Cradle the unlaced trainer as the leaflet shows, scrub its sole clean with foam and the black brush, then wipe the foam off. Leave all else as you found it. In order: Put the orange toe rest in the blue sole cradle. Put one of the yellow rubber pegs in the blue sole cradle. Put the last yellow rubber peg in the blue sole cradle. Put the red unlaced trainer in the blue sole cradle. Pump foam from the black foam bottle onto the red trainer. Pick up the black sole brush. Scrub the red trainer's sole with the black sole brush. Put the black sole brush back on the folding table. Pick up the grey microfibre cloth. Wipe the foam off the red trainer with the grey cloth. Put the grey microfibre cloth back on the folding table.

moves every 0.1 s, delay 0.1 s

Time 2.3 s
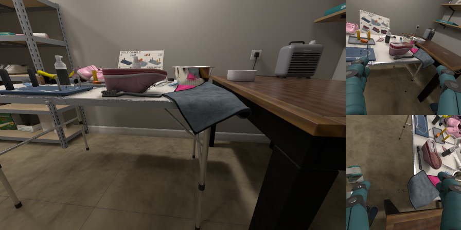C520 R517449297448579533506465594126t500425646i512574647m488574647e618424263 L395475297560520578580476445126t500575645i512426647m488426647e378525212 E490520

hold
R500498500 L500498500
R500494499e500493497 L500494500e498492496
R500489499e500486494 L500488499e498486494
R500484499e500481493 L500483499e499481494
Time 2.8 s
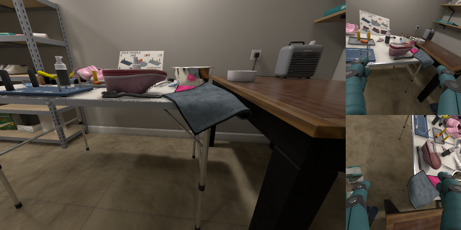C520 R517449296448579533506465594126t500425646i512574647m488574647e618424262 L396475297560519578580476445126t500575645i512426647m488426647e378525211 E490520

R500480500e500477493 L500480500e498478495
R500475500501500500500e499475492 L500476500e496475496
R500475500e498475492 L500475500501500500500e496475497
R500476500e498476492 L500476500e497476497
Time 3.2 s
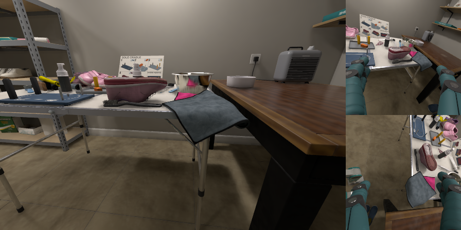C520 R517447296448578533506464593126t500425646i512574647m488574647e617423259 L396473296560519578580476444126t500575645i512426647m488426647e376523209 E490520

R500478500e499477493 L500479500e498478498
R500481500e500478494 L500481500e499480498
R500481500e499478494 L500480500e499479498
R500481500e499478494 L500481500e499480498
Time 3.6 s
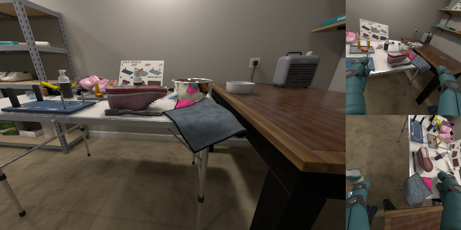C520 R517446295448578533506464593126t500425646i512574647m488574647e617421255 L396472296560519578580477444126t500575645i512426647m488426647e375522207 E490520

R500480499e499478494 L500480500e499479499
R500480499e500478494 L500480500e500479499
R500480500e499477493 L500480500e500478498
R500479500e499476493 L500479500e500478498
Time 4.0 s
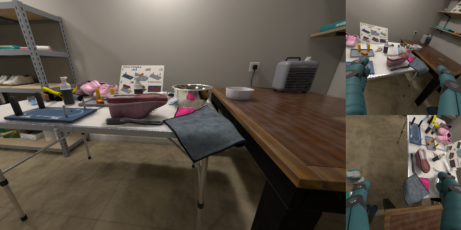C520 R517446294448578533506464593126t500425646i512574647m488574647e616420251 L396471295560519578580477444126t500575645i512426647m488426647e375521206 E490520

R500478500e499475492 L500478500e500478498
R500479500e499475491 L500479500e501478497
R500479500501500500500e499474491 L500480499e501478497
R500479499e499473490 L500479499e501478496
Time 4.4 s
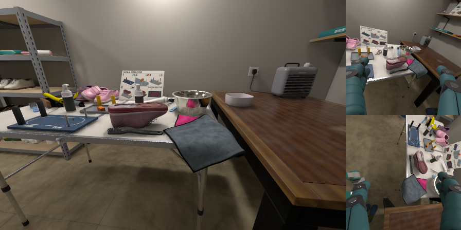C520 R517446293447578534506464593126t500425646i512574647m488574647e616418247 L396472293560519578580477444126t500575645i512426647m488426647e375521204 E490520

R500480499e498472489 L500480500e501477496
R500481500e497471489 L500481500e501477495
R500483501e497471488 L500483500e502477494
R500486502499500500500e496471488 L499487501e504479493
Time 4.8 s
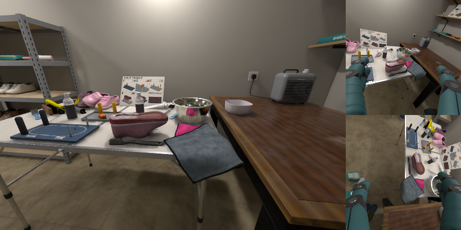C520 R517448291448578534506464593126t500425646i512574647m488574647e615417241 L396474292560518578580477444126t500575645i512426647m488426647e376522201 E490520

R500492502e496475491 L499493501e504484493
R500499502499500500500e497487496 L500499501499500500500e502491494
R500502502e499498501 L500503501
hold
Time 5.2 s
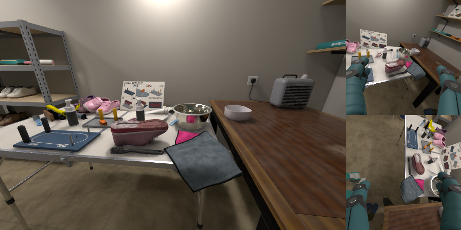C520 R518454291448579532506466594126t500425646i512574647m488574647e613414236 L396480292560519578580476444126t500575645i512426647m488426647e377523197 E490520

hold
hold
hold
B501501500
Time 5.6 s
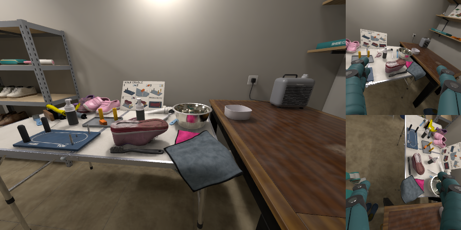C520 R518453291448579533506465594126t500425646i512574647m488574647e614415237 L396480292560519578580476444126t500575645i512426647m488426647e377523197 E490520

B502503499
B504506498
B507508497
B510511496
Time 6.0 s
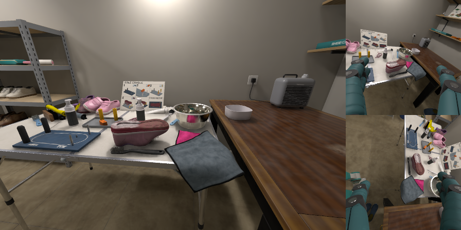C520 R518453291447579533506465594126t500425646i512574647m488574647e614415237 L396479292560519578580476444126t500575645i512426647m488426647e377523196 E490520

B511514495
B513516494
B515519493
B517521492
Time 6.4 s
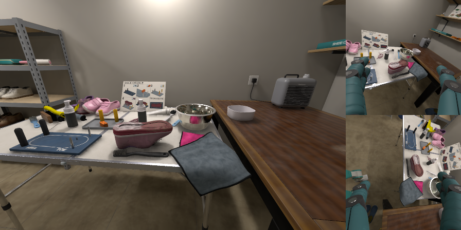C520 R518453291447579533506465594126t500425646i512574647m488574647e615415236 L396479292560519578580476444126t500575645i512426647m488426647e378523196 E490520

B519523491
B521525491
B522527490
B524529490
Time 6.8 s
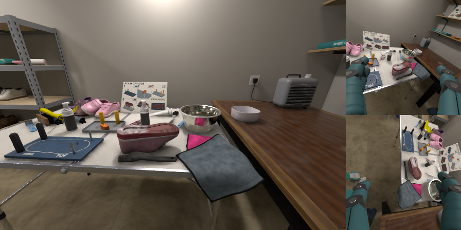C520 R518453291447579533506465594126t500425646i512574647m488574647e615415236 L396479292560519578580476444126t500575645i512426647m488426647e379522195 E490520

B525531489
B526532488
B528534487
B529535487
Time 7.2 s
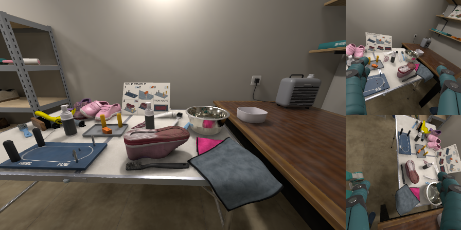C520 R518453291447579533506465594126t500425646i512574647m488574647e616415236 L396479292560519578580476444126t500575645i512426647m488426647e379522195 E490520

B530536487
B530537487
B531538486
B531538486
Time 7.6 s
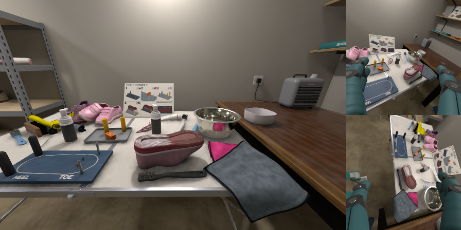C520 R518453291447579533506465594126t500425646i512574647m488574647e616415236 L396479292560519578580476444126t500575645i512426647m488426647e379522195 E490520

B532538486
B532538486
B532538486
B531538486
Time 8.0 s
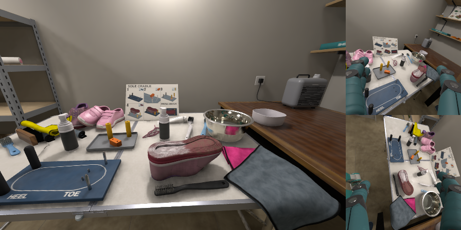C520 R518453291447579533506465594126t500425646i512574647m488574647e616415236 L396479292560519578580476444126t500575645i512426647m488426647e380522195 E490520

B531538486
B531538486
B530537486
B529536487
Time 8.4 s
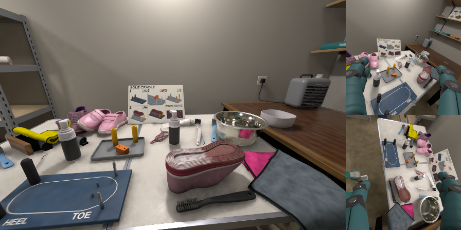C520 R518453291447579533506465594126t500425646i512574647m488574647e616415236 L396479292560519578580476444126t500575645i512426647m488426647e380522195 E490520

B529535488
B528533488
B526531488
B525530489
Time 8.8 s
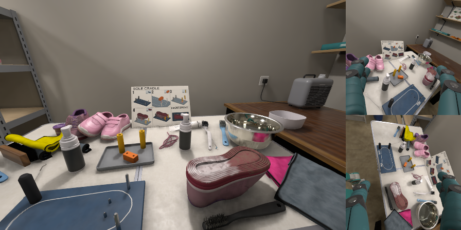C520 R517453291448579533506465594126t500425646i512574647m488574647e616415236 L396479292560519578580476444126t500575645i512426647m488426647e379522195 E490520

B523529489
B522527490
B520525491
B518522492
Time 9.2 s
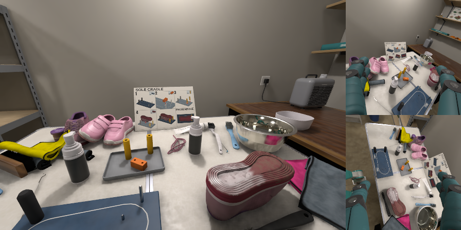C520 R517453291448579533506465594126t500425646i512574647m488574647e615415236 L396479292560519578580476444126t500575645i512426647m488426647e379522196 E490520

B516520493
B515518493
B513516494
B511513495
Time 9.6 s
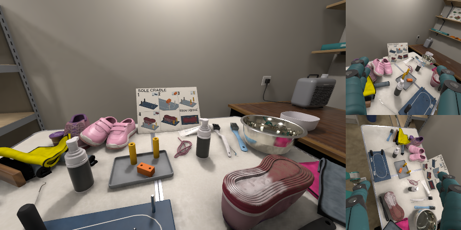C520 R517453291448579533506465594126t500425646i512574647m488574647e615415236 L396479292560519578580476444126t500575645i512426647m488426647e378522196 E490520

B508510497
B506507497
B504505498
hold
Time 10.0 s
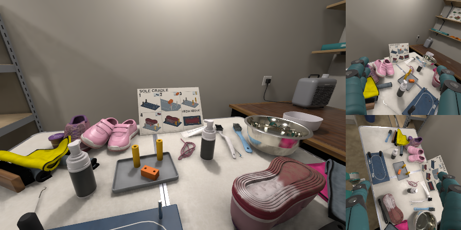C520 R517453291448579533506465594126t500425646i512574647m488574647e614415237 L396479292560519578580476444126t500575645i512426647m488426647e377522197 E490520

hold
hold
hold
hold
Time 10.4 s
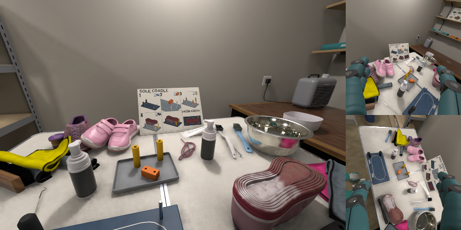C520 R518453291447579533506465594126t500425646i512574647m488574647e613415237 L396479292560519578580476444126t500575645i512426647m488426647e377522197 E490520

hold
E502512
E507537
E513564
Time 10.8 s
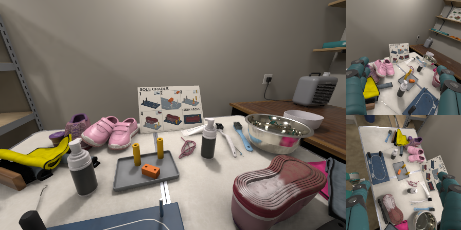C522 R518452291448579533507465594126t500425646i512574647m488574647e614414236 L397478292560519577579476444126t500575645i512426647m488426647e377522197 E490522

E515577
E514569
hold
hold
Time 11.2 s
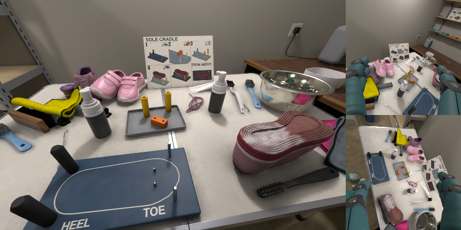C539 R522445292450579536512465593126t500425646i512574647m488574647e614406231 L401471300565519574576476439126t500575645i512426647m488426647e376514206 E494539

hold
hold
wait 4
R501500501
R502499504502500501500
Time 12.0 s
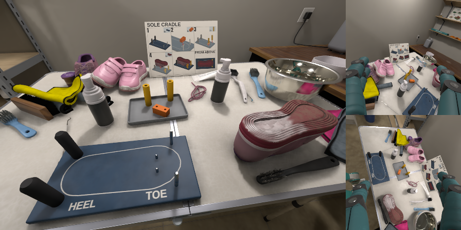C541 R522444292450579536513465593126t500425646i512574647m488574647e614405231 L402470301565519573575476439126t500575645i512426647m488426647e376513208 E494541

R503498509503500503500
R505497512504500504500
R507497516506500504500
R509496519507501505500
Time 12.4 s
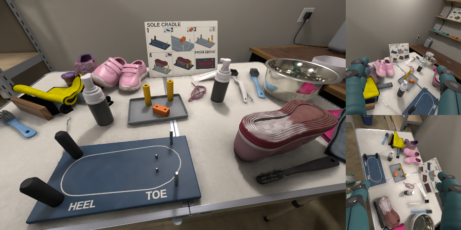C541 R524442296447574540514461591126t500425646i512574647m488574647e617407231 L402470301565519573575476439126t500575645i512426647m488426647e376513208 E494541

R510495522508501506500
R512495525510500507500e513515501
R514496527511500507500
R516496528513501508500
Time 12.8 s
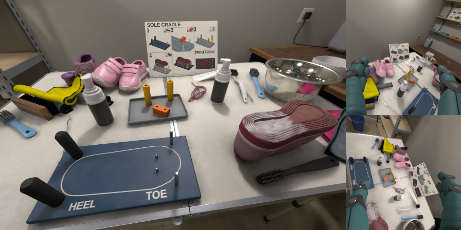C541 R529440307440563550519451585126t500425646i512574647m488574647e622413232 L402470301565519573575476439126t500575645i512426647m488426647e376513208 E494541

R517498530514501508500
R518499530515500508500
R518501530515500508500
R518503529516500509500
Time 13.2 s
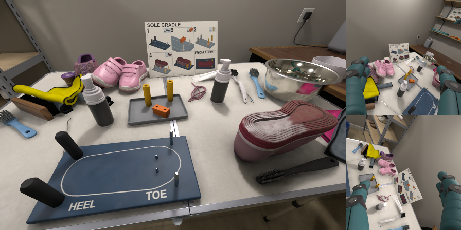C541 R536439320434543561526436573126t500425646i512574647m488574647e629425234 L402470301565519573575476439126t500575645i512426647m488426647e376513208 E494541

R517506527517500508500e514538507
R514509524518500508500e513544509
R509511520520499508500e509544510
R507514516521498506500e506544509
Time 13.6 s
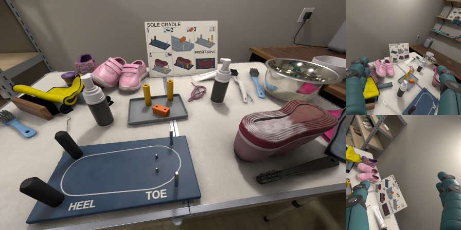C541 R543441332429516569534423554126t500425646i512574647m488574647e635442238 L402470301565519573575476439126t500575645i512426647m488426647e376513208 E494541

R503513513524497503500e503545510 Le500500501
R499508510527498500500e499542512 Le500500501
R495502507530499495500e495533513
R492498505533501490500e495528513
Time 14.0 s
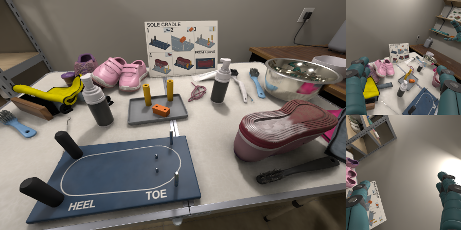C541 R543445337427488567535409522126t500425646i512574647m488574647e636461242 L402469301565519573576476439126t500575645i512426647m488426647e376513208 E494541

R489495503537502486500e492524516
R486495501538502484500e491520517
R482497498538502483500e490517518
R478500495539502483500e489515519
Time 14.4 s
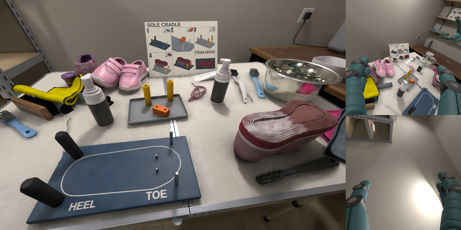C541 R538443338423470556514406468126t500425646i512574647m488574647e633471249 L402470301565519573576476439126t500575645i512426647m488426647e376513208 E494541

R473503491540501483500e488514519
R469508488540500482500e486512521
R466511485541500482500
R463517484541498482500
